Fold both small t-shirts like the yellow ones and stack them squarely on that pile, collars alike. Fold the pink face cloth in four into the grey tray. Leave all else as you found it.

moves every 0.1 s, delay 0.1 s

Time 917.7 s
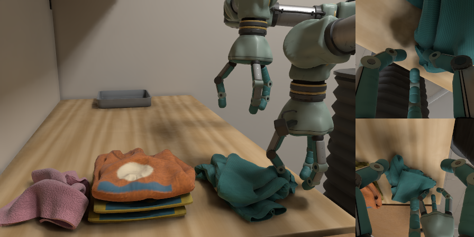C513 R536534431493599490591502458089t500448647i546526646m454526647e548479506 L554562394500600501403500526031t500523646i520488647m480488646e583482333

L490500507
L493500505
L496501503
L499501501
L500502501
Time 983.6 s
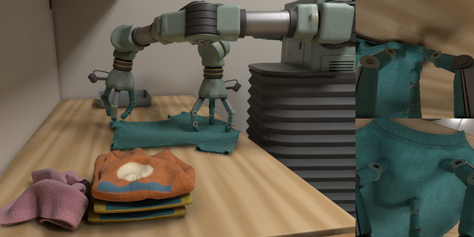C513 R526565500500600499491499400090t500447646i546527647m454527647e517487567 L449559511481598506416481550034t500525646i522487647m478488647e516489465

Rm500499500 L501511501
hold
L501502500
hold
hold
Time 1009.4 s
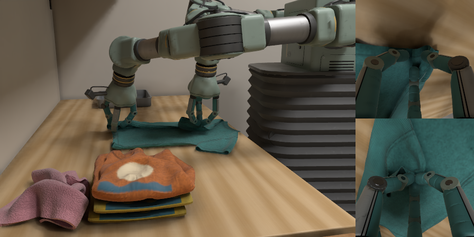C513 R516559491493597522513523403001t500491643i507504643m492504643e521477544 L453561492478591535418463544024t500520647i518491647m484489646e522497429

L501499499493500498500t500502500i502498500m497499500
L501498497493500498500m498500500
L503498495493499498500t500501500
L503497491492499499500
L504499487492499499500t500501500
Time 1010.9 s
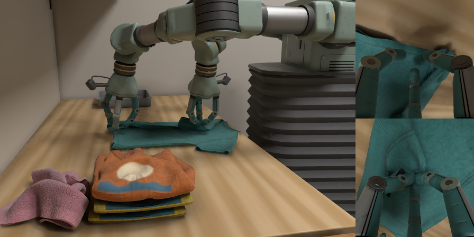C513 R516559491493597522513523403001t500491643i507504643m492504643e521477544 L456557483481598511415478548032t500524647i521488647m480488646e521487433

L507472500
L506474501500499501500
hold
L502492501
hold
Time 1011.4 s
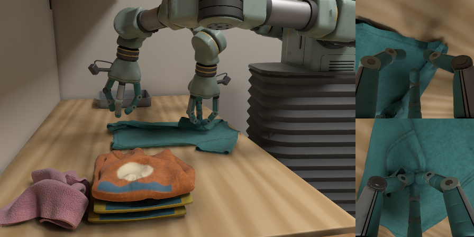C513 R516559491493597522513523403001t500491643i507504643m492504643e521477544 L457548483480597511415477547032t500524647i521488647m480488646e522481430

hold
hold
hold
R501498501 L501498502
hold
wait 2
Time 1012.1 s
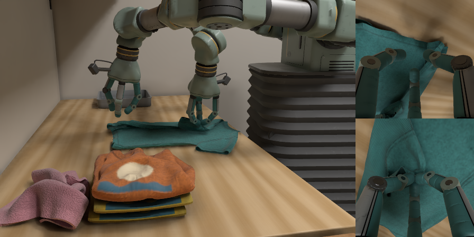C513 R516559491493597522513523403001t500491643i507504643m492504643e521477544 L457548483480597511414477547032t500524647i521488647m480488646e522480431

R501500499 L507495490501499500500
R501502496 L513492479502498499500
R501503494 L518489470503497499500
R501503494501500501500 L519488469503497498500
R500503495 L519488470503498499500
R500503496 L519489472503498498500
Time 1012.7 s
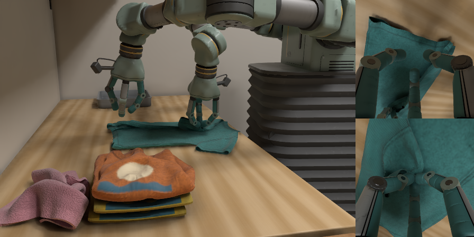C513 R516560489493597522513523404001t500491643i507504643m492504643e522478542 L462545475481597513413477544032t500524647i521488647m480488646e526479421

R500503497 L519491474503498498500
R501502498 L519492476503497498500
R501501498 L520493478503497499500
L520493480503497499500e515498478
L520494482502498498500e515498480
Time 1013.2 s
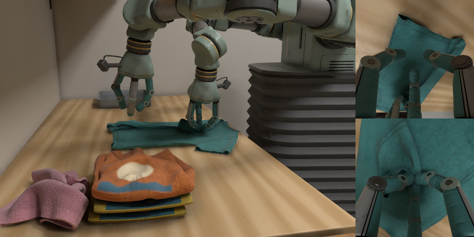C513 R516562488492597523513524404001t500491643i507504643m492504643e522480540 L469542463483597517411477539032t500524647i521488647m480488646e534478409

Ri476486481m524486481 L520494483501498498500e513498483
R501500501499500500500t500518489i477486482m523487482 L520497484501498498500e514499484
R500500501499500499500t500517489i478487482 L520496485501497498500
Rt500512493i483490488m517491488 L519496486502497498500
R501499501t500501499i497498498m504498498 L520495487
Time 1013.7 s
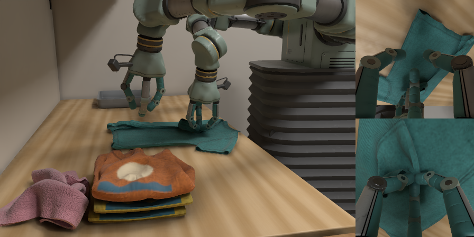C513 R516562487493597522513523404001t500491644i507504643m492504643e522480540 L477540456484597519409478536032t500524647i521488647m480488646e541477400

R501499501499500500500t500493503i506504503m494504503 L521496487502498498500
Rt500490503i510506503m491506503 L522496488501498499500
R501499501499500499500t500490503i511506503m490507503 L523496489501497498500
R501499500499500499500t500494501i507504502m493504502 L524496489501497498500
L525497490502498498500
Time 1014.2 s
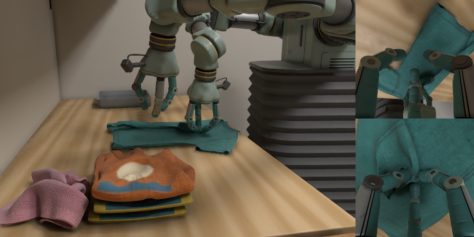C513 R516562487493597521513522403020t500481647i515509646m485509646e522480541 L485539450486597521407480532032t500524647i521488647m480488646e548477393

R500498500498501499500t500498500i502501500m498501500 L527498490502498498500
R500498499497501499500 L531499490502497497500
R500498497495500499500t500497500i502501500m498501500 L535500489501496496500
R500498495494500499500i502501500m498501500 L539501489501496495500
R500498493494500498500t500497500i503502500m497502500 L542502490501496495500
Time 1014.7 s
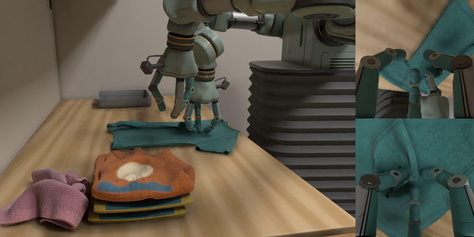C513 R515562486495598518513519403028t500477647i519511647m481511647e521481542 L497539445488597523405482527032t500524647i521488647m480488646e557478386

R500497492494500498500i502501500m498501500 L543503491501496495500
R501497492494500498500t500498500i502501500m498502500 L541503493501496495500
R501497495494500498500 L536503496501496495500
R501496498495500498500t500498500i502501500m498501500 L530503498500497495500
R500495501496501499500i502501500m498501500 L525503500499497497500
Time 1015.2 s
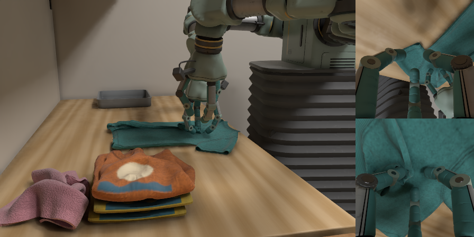C513 R515562483498600510513510401035t500474647i522513647m478513647e520483545 L514541440494597523403488521032t500524647i521488647m480488646e569480379

R501493503496501500500t500497500i503502500m497501500 L522504501498498498500
R501490506497502500500 L521504502498498499500
R502488509497502500500t500497500i503502500m497501500 L519504502498498499500
R502486512 L518503503498497499500
R503484514498502499500t500498500i502501500m498501500 L516504504498498499500
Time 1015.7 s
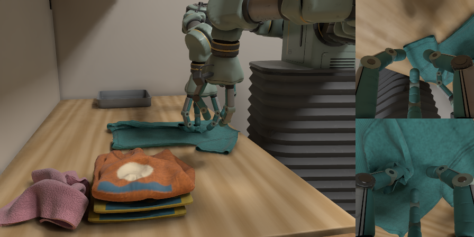C513 R515559484499600504511504401042t500471647i525515647m475514647e519482549 L523543440496598521402492518032t500524647i521488647m480488646e573482376

R503482516498502499500 L514504504498498499500
R503481517t500498500i502501500m498502500 L512505505498498499500
R502480519498501500500 L509505505498498499500e496497502
R503481519498501500500 L507504506498498499500e495496502
R502486514498501500500 L505502505e494498503
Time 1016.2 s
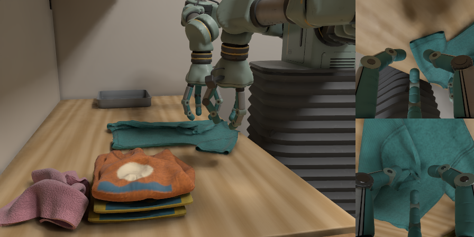C513 R516552490500600502509502400048t500468647i528516647m472516647e518477557 L529546441497598518401494515032t500524647i521488647m480488646e574483376

hold
R501496503
hold
hold
R501499501
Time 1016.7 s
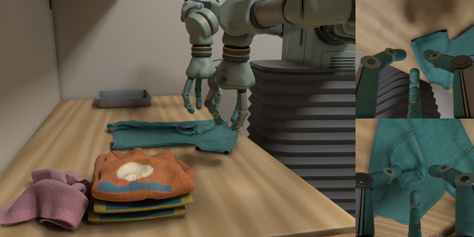C513 R516549493500600500508500400049t500468647i528516647m472517647e518474562 L530546442497598517401495514032t500524647i521488647m480488646e574482376

R499500501t500501500i499499500m501499500
R496503501
R493506501t500504499i496498499m504497499
R491509501t500510497i488493496m512493496
R490511501t500502499i497499499m503498499
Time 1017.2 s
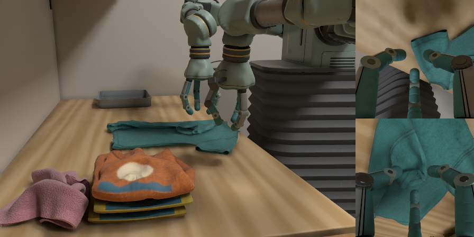C513 R515550493500600500508500400044t500470647i526515646m474515646e518475562 L530546442497598517401495514032t500524647i521488647m480488646e574482376

R489513500t500509497i489494496m511494496
R489515500500500500500t500500502i501501502m499501502
R490516500t500503500i495497499m505497499
R492516499t500512496i485491493m515491493
R494515498t500499501i503501502m497501502
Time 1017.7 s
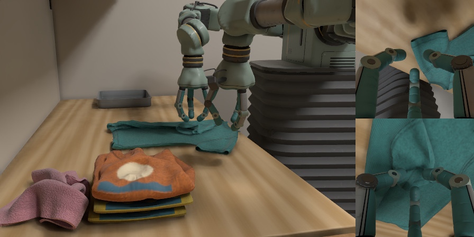C513 R510557493500600500508500400027t500477646i518510645m482510645e517481561 L530546442497598517401495514032t500524647i521488647m480488646e574482376

R496513496i507504503m493504503
R498511495
R499508496
hold
R500501500
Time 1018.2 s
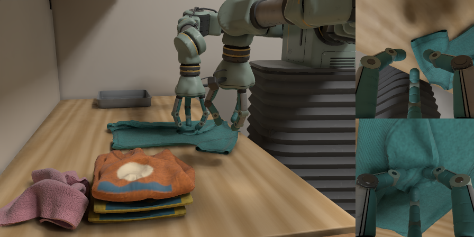C513 R508562491500600500508500400033t500475647i521512646m479512646e517486559 L530546442497598517401495514032t500524647i521488647m480488646e574482376

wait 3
R501500501
R501502501
R501503501
R501503501
R501502501
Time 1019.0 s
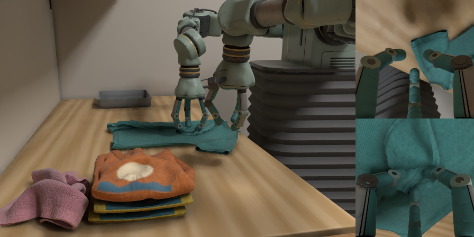C513 R508564491500600500508500400034t500475647i522512646m478512646e517487559 L530546442497598517401495514032t500524647i521488647m480488646e574482376

R501502501
R501503501
R501504501
R501499501i501501501
hold
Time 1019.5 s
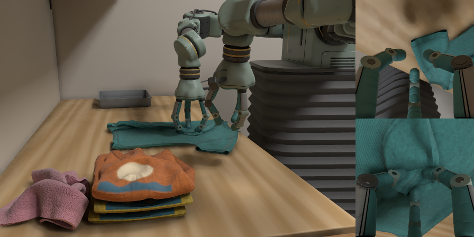C513 R508564491500600500508500400033t500475647i521512646m478512646e517488559 L530546442497598517401494514032t500524647i521488647m480488646e574482376

Ri502501502
Rt500499500
R501499501i502501502
hold
Ri502502501
Ri502502501
R501497501
R501489501
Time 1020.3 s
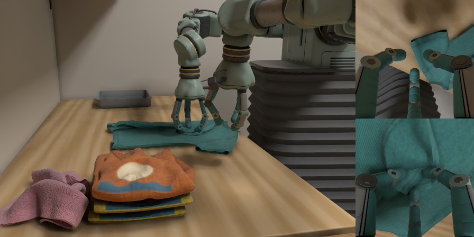C513 R508564491500600500508500400034t500475647i521512647m478512646e517487559 L530546442497598517401495514032t500524647i521488647m480488646e573482376

R501481501i503502501
R501476501
R499476502499501501500i500500499
R497479504498502502500i499499499
R491482507498503504500t500501500i498499499
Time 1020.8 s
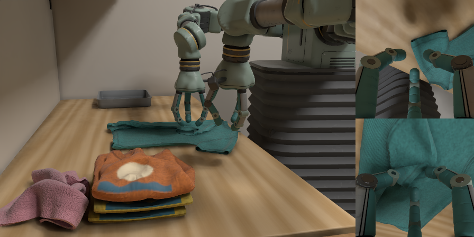C513 R508558491500600500508500400036t500474647i523514647m478512646e518482559 L530546442497598517401495514032t500524647i521488647m480488646e574482376

R483484511497503505500
R475485515497503505500
R468487519497503505500
R465490521497503505500i499499500m501500500
R463492522497503504500
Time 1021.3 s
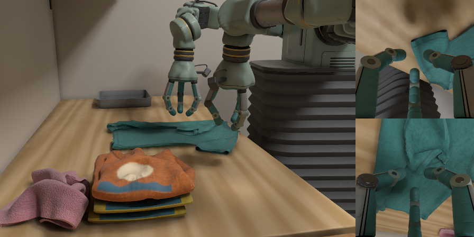C513 R500551495494600496504497400034t500475647i522513647m478512646e517479566 L530546442497598517401495514032t500524647i521488647m480488646e574482376

R464495521497503504500
R466496520498503503500
R471498517498502503500
R482498511
hold
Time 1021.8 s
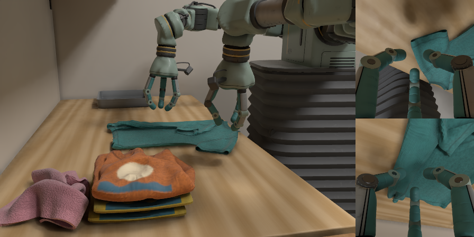C513 R485549504488599493500493400032t500475647i521512646m479512646e517480573 L530546442497598517401495514032t500524647i521488647m480488646e574482376

hold
hold
R501499501
R501499502 L500499502 B500500501
R501499504500501500500 L499499503500501500500 B500500503
R501498507 L498498505 B500500505
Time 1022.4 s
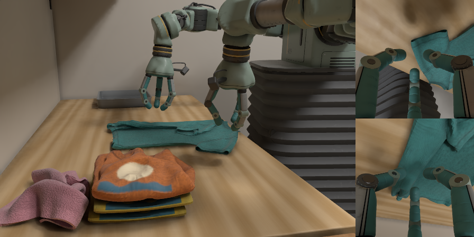C513 R483549505487599493500493400032t500475647i521512646m479512646e517481574 L530546442497598517401495514032t500524647i521488647m480488646e574482376

R500498509500502500500 L497498506500502500500 B500500508
R500498512500502500500 L495498508500502500500 B500500510
R500499515500503500500 L493499510500503500500 B500500513
R500499518500504500500 L492499511500503500500 B500500515
R500499519500504500500 L491499513500504500500 B500500517
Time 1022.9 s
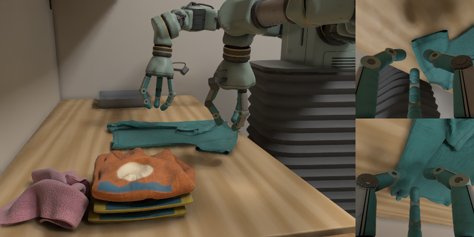C513 R483549505488599493500493400032t500475647i521512646m479512646e516480574 L530546442497598517401495513032t500524647i521488647m480488646e574482376

R499499521500504500500 L490498514500505500500 B500500518
R499498523500504500500 L489498516500505501500 B500500520
R499498526500505500500 L488498517500505501500 B500500522
R499498527500506500500 L487499518500505500500 B500500523
R499499528500506501500 L486499518500506500500 B500500523
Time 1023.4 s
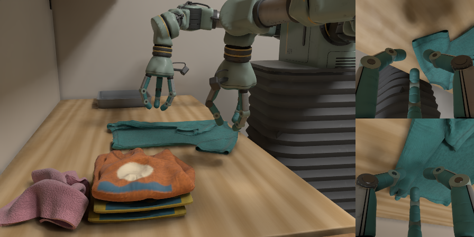C513 R483549504488599492501493400032t500475647i521512646m479512646e512480575 L530546442497598517401494513032t500524647i521488647m480488646e576481377

R499499528500506500500 L486499519500506500500 B500500524
R499499529500506500500 L486498519500506500500 B500500525
R499498529500506500500 L486498520500506500500 B500500525
R499499529500506500500 L486498519500506500500 B500500525
R500499529500506500500 L486499519500506501500 B500500525
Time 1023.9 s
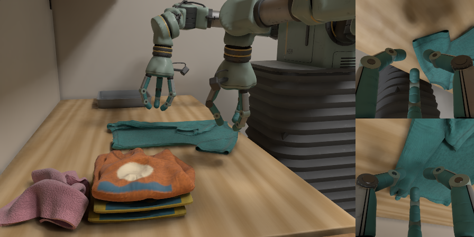C513 R483549504487599493501493400032t500475647i521512646m479512646e508479576 L530546442497598517401495513032t500524647i521488647m480488646e577480378

R499499529500506500500 L486499519500506501500 B500500524
R499499528500506500500 L486499519500506500500 B500500523
R499499527500505500500 L487499518500505500500 B500500522
R499499525500505500500 L488499517500505500500 B500500521
R499498523500505500500 L489498515500505500500 B500500520
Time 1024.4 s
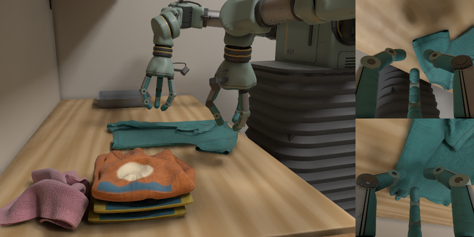C513 R483549504487599492501492400032t500475647i521512646m479512646e504478577 L530546442497598517401495513032t500524647i521488647m480488646e579479380

R499498521500505500500 L489498514500504500500 B500500518
R500498519500504500500 L490498512500504500500 B500500516
R500499517500503500500 L492499511500503501500 B500500513
R500499514500503500500 L493499510500503501500e487497508 B501500511
R500499512 L495499508 B501500509
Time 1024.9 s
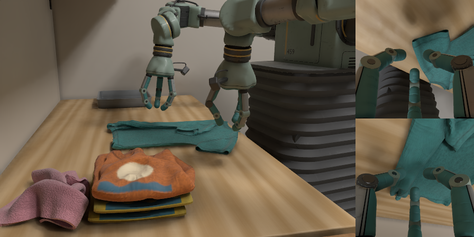C513 R483549504487599492500492400032t500475647i521512646m479512646e501477577 L530546442497598518401495513032t500524647i521488647m480488646e581479381

R500499509500502500500 L496499506500502500500 B500500507
R500499506 L498499504 B499500505
hold
hold
R501499501
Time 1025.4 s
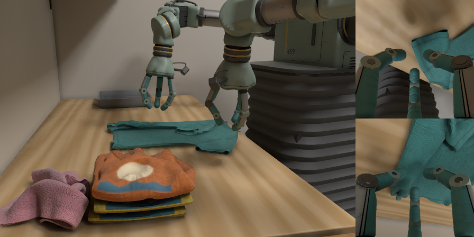C513 R483549505487599492500492400032t500475647i521512646m479512646e500477578 L530546442497598518401494514032t500524647i521488647m480488646e581478382

hold
hold
hold
R495499501500496500500
R489499502500492501500t500501500i499500500
R482500503501488501500i499500500
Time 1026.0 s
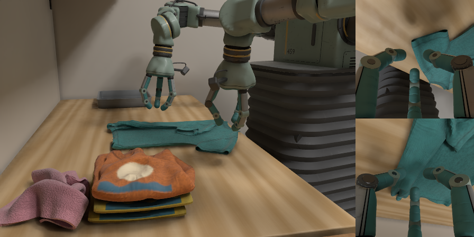C513 R483549505487599492501492400032t500475647i521512646m479512646e500477578 L530546442497598518401494514032t500524647i521488647m480488646e581478382

R478501503501486502500i500500501
R474501503501483502500i501500500
R471501503501481502500t500501500i499499500
R469501504501480502500i500500499m501499500
R467501504501479502500
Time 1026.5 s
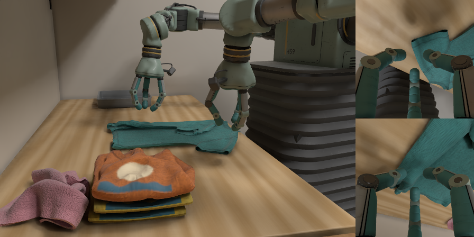C513 R473550506487599491522494403031t500477647i521512647m479512646e500481578 L530546442497598518401494514032t500524647i521488647m480488646e581478382

R467501504501479502500
R468501504501479502500t500499500
R471501503500481503500
R474501504500482503500
R478500503500485502500
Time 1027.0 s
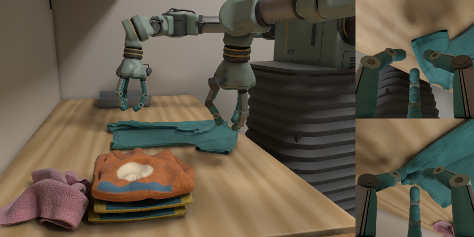C513 R459551507488599489550496414031t500477647i521512646m480512646e500486576 L530546442497598518401494513032t500524647i521488647m480488646e581478382

R481499503501487502500
R488500502501492501500
hold
hold
hold
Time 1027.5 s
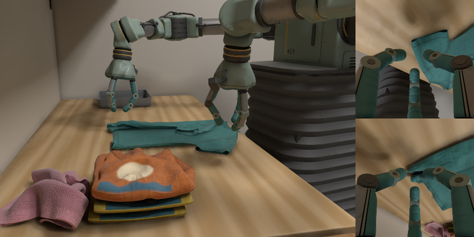C513 R452552508488599488564498423031t500476647i521512646m480512646e499489574 L530546442497598518401494514032t500524647i521488647m480488646e581478382

hold
hold
R501498500
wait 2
R502498500500502499500t500502499i499499499m502499499
R502499499501504499500t500506498i494496498m507496498
R502500499501506498500t500503499i498499499m503498499
R502502498502508497500t500507498i492495497m508495497
R502505496502509497500t500499501i501501501m500500501
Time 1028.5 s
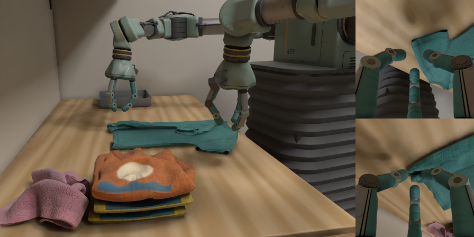C513 R452552508489599489561498421022t500480645i517510645m484509645e499489573 L530546442497598518401494513032t500524647i521488647m480488646e581478382

R502507494503510496500t500503499i495498499m505497498
R502510493503511496500t500496502i504502503m495503503
R503512492503511496500m495503502
R503513492502510497500
R504513491502507498500
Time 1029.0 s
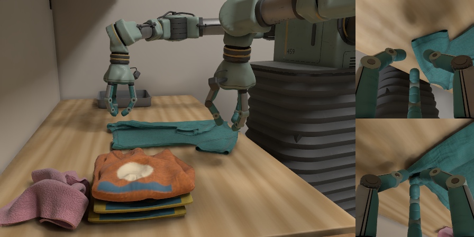C513 R452556505494600494547498412024t500479646i518510646m483510646e499490564 L530546442497598518401495514032t500524647i521488647m480488646e581478382

R503514492501505498500
R503515491
R502511494
hold
hold
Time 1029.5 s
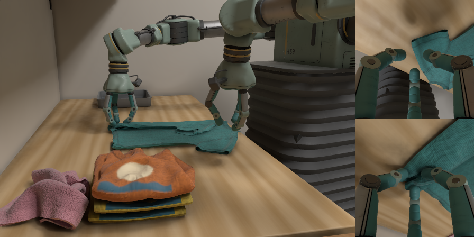C513 R453562502496600496542498409026t500479647i518510647m482511647e499493560 L530546442497598518401494514032t500524647i521488647m480488646e581478382

R502499501
hold
hold
hold
R501500501
R501501500
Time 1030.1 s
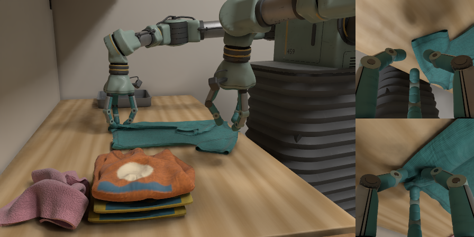C513 R453562502496600496542498409026t500479647i518510647m482511647e499493560 L530546442497598518401494514032t500524647i521488647m480488646e581478382

R501502500
R501502500
R501502501
R501502501
R501502501
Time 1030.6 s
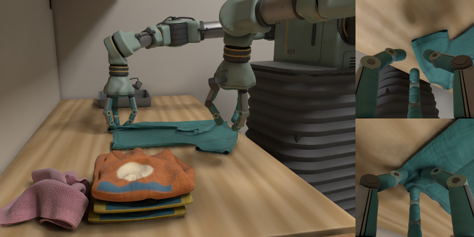C513 R453564501496600496542498409026t500479647i518510647m482511647e499494559 L530546442497598518401494513032t500524647i521488647m480488646e581478382

R501502501
R501503501
R500503501i500501500
R500503501
R501499501
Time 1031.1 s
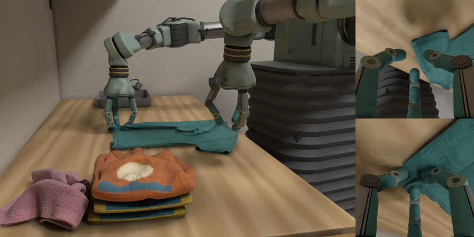C513 R453564501496600495542498409026t500479647i518510646m482510646e499495559 L530546442497598518401494514032t500524647i521488647m480488646e581478382

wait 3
Ri501501501
Rm499501501
hold
hold
R501495501 L500500502
R501491501 L500501503499500500500
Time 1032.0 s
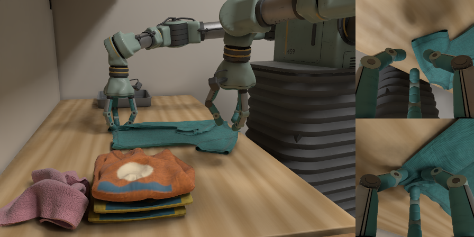C513 R453564501496600495542498409026t500479647i518510646m482510647e499495559 L530546442497598518401494514032t500524647i521488647m480488646e581478382

R501487501 L500503504498500500500
R501485501 L500503504
R501484501 L500504505498500500500
R501484501 L500504505498500499500
R502485499499498501500 L500504505497500499500
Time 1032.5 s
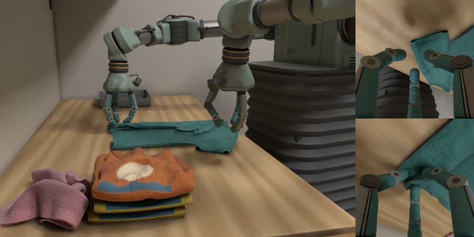C513 R453560502496600496542498409027t500479647i519511647m481511647e499492560 L530548443497599516401495514032t500524647i521488647m480488646e579478383

R503485497499497502500 L500504504497500499500
R505485491499495503500 L501505504497500500500
R508485484498494503500 L501505505497500500500
R511485474498493504500 L501506504496500500500
R513485468498493504500 L501506504496500499500
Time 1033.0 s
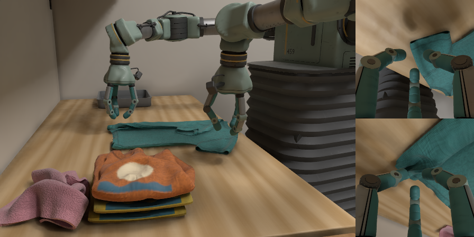C513 R454554499493600494546498411027t500479647i519511647m481511647e499489560 L530550445498599512401496514032t500524647i521488647m480488646e576479385

R514487463498493504500 L501506504496500499500
R513489462498493504500 L501506504496500499500
R512493463497495504500 L501506504
R510495465t500499500 L501506504497500500500
R508498469498499502500 L501505504497500500500
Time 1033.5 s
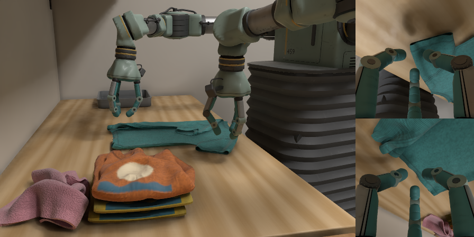C513 R458550484488599490555498417027t500479647i519511647m481511647e499487552 L530553446499600506401498514032t500524647i521488647m480488646e572479388

R507499471498501501500t500498500i501501500m499501500 L501505504
R506501473498502501500 L501504503498500499500
R506502475498503501500i502501500m498501500 L501504503
R505503477499503501500t500499500 L500504503498500500500
R504503479499503501500t500499500 L501503503498500500500
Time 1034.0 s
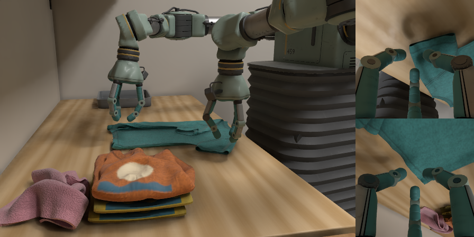C513 R461550471486598488554497416030t500477647i520512647m480512647e501488541 L530556447500600503401499514032t500524647i521488647m480488646e570480390

R504503481499503501500 L501503502
R503503482t500499500i501500500m499500500 L501502502
R503504484499502501500 L500502502499500500500
R502504485 L500501502
R502503490499501501500
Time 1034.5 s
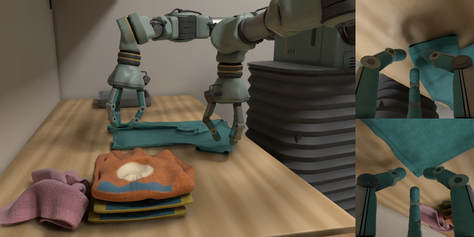C513 R461552462485598487551497414033t500475647i521512647m479512647e504490532 L530558447500600501401500514032t500524647i521488647m480488646e568480391

L501500502499500500500
hold
hold
hold
hold
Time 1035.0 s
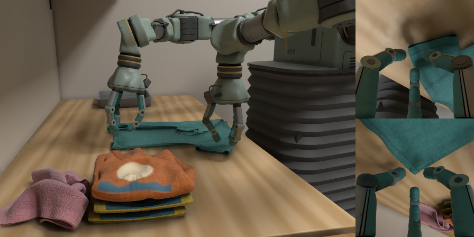C513 R462553459484598487550497414033t500475647i521512647m479512647e505491529 L530558448500600500401500514032t500524647i521488647m480488646e567480392

hold
hold
R501498502
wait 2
R501499501499504500500e501498494
R501499500499509500500
R502499498498513500500
R502499497498514500500
